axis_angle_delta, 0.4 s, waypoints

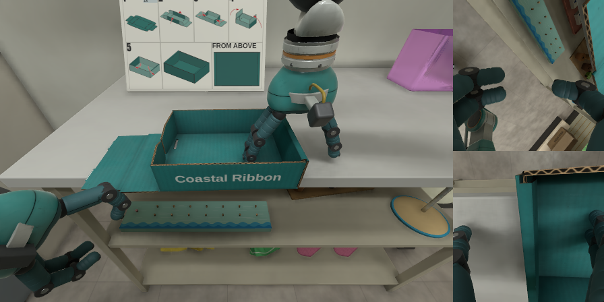R 441 -111 823, 1 -9 -100, -2 100 -9, 126, tips 0 -75 146, 12 74 147, -12 74 147. L 331 177 760, 41 -35 -84, 63 -56 54, 47, tips 0 33 130, 12 -31 130, -12 -31 131. Base. Head 0 40. Camera 191 0 1037, 77 0 -64, 0 -100 0

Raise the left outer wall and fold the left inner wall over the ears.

right position: -0.1 -0.4 -1.4; rotation: -0.99 0.05 -0.14 3.9; gripper: 11.7; thumb: 0.0 0.1 -0.1; index: 0.0 -1.2 0.3; middle: 0.0 -0.7 0.2
left position: 1.5 -0.5 -5.0; rotation: 0.51 0.40 0.76 0.1; gripper: 4.6; thumb: 0.0 -0.1 0.0; index: 0.0 0.0 0.0; middle: 0.0 0.0 0.0
base: 0.0 0.0 0.0
